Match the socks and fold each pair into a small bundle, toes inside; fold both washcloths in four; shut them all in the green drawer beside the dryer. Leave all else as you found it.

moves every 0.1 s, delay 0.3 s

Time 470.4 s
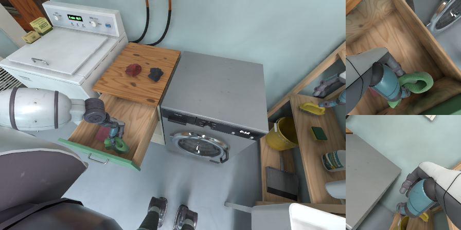C559 R643604331502598517512483598027t521534653i530582654m506582654e649595190 L418683317483582445475443422010t520466655i530434655m506436654e334556285 E517558

L501516505499500500500
L501516504498500501500
L502513507498500501500
L503512509497500501500
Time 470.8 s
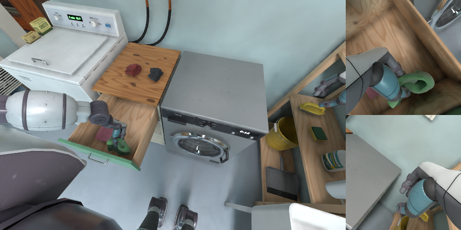C559 R643604331502598517512483598027t521534653i530582654m506582654e649595190 L418689318483581444476441423010t520466655i530434655m506436654e336560288 E517558

L504511511497500501500
L504510514497500501500
L504509515497500501500
L504509516497500501500
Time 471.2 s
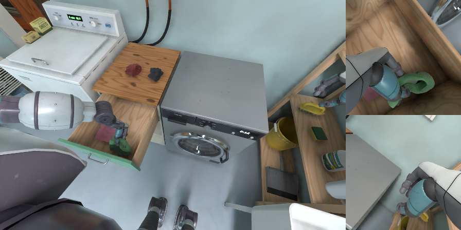C559 R643604331502598517512483598027t521534653i530582654m506582654e649595190 L419695320482579441476438425010t520466655i530434655m506436654e339565291 E517558

L505510514497500501500
L505510514497500501500
L504511513497500501500
L504511513496500502500
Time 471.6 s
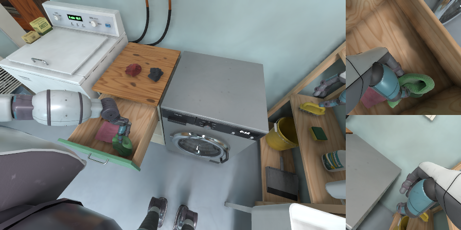C559 R643604331502598517512483598027t521534653i530582654m506582654e649595190 L421699326481576438477435428010t520466655i530434655m506436654e343571295 E517558

L504512512496500502500
L504512512496500501500
L503513511497500501500
L503513510497500501500
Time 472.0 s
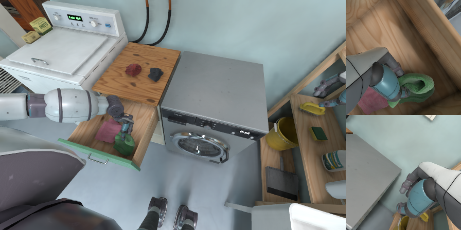C559 R643604331502598517512483598027t521534653i530582654m506582654e649595190 L422703331479572434479431431010t520466655i530434655m506436654e347576299 E517558

L503514509497500501500e513510511
L503514509497500501500
L502514508498500501500
L502513506498500501500
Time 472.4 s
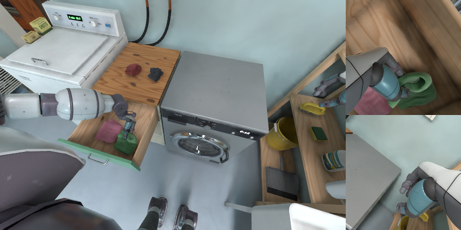C559 R643604331502598517512483598027t521534653i530582654m506582654e649595190 L424708335479569430479427435010t520466655i530434655m506436654e352582303 E517558

L501510504
L501507503
L500504502500500500500
hold
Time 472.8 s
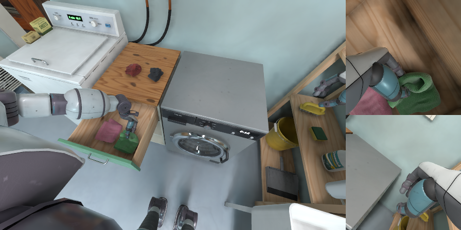C559 R643604331502598517512483598027t521534653i530582654m506582654e649595190 L424713338478566428480425437010t520466655i530434655m506436654e357586307 E517558

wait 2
L500499500t502484496i500505498m500503499
L501498501501500500500t502490497i500497499m500495500
L501497502502500499500t501497498i500488500m500488500
L501497503503500499500t501500499i500486500m500484500
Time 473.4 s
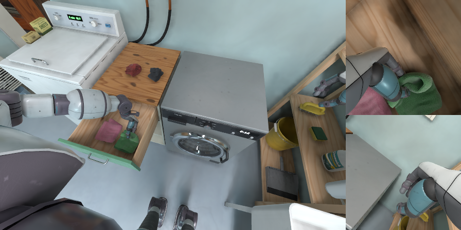C559 R643604331502598517512483598027t521534653i530582654m506582654e649595190 L425715339478566428480425437010t520466655i530434655m506436654e358588307 E517558

L501497504504500499500i500488499m500486500
L502498504504500499500t501502500i500492500m500487501
L502499505504500498500i500498500m500488502
L502500506504500498500i500501501m500489502
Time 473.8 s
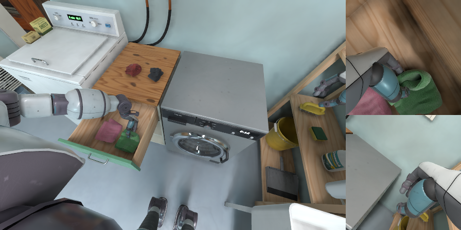C559 R643604331502598517512483598027t521534653i530582654m506582654e649595190 L425714340478568430480427435018t521464653i530423655m506428653e357587307 E517558

L502500508505500498500t499500500
L503501510506500498500i500502500
L503501511506500498500t500499500m500493502
L503501511506500498500
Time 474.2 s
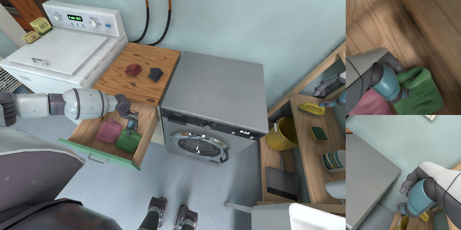C559 R643604331502598517512483598027t521534653i530582654m506582654e649595190 L426713342480572434478431431027t522466653i530417655m506420653e356585306 E517558

L503500511506500498500m500496502
L504499512507500498500
L504498513508500497500m500499501
L504496512508500497500m500503500
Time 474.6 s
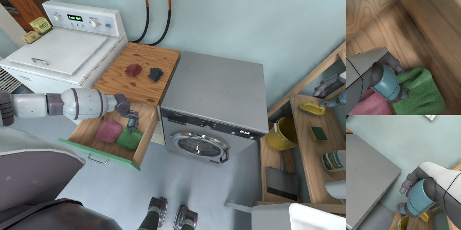C559 R643604331502598517512483598027t521534653i530582654m506582654e649595190 L427713346482578441477438425028t521466653i530419655m506415654e355585305 E517558

L503490509508500498500m500505499
L503485506507500498500m500505499
L501481505506500498500
L501480504506500498500m500502499
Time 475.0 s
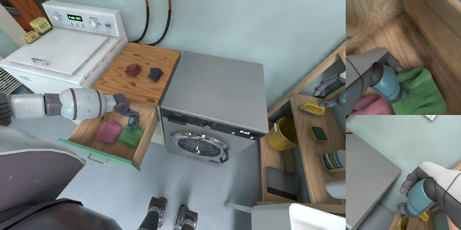C559 R643604331502598517512483598027t521534653i530582654m506582654e649595190 L428712351484584449475446419029t521465653i530419655m506413656e354584304 E517558

L500473499507500498500
L498466494507500498500e482474488
L497461490507500498500
L497461490507500497500
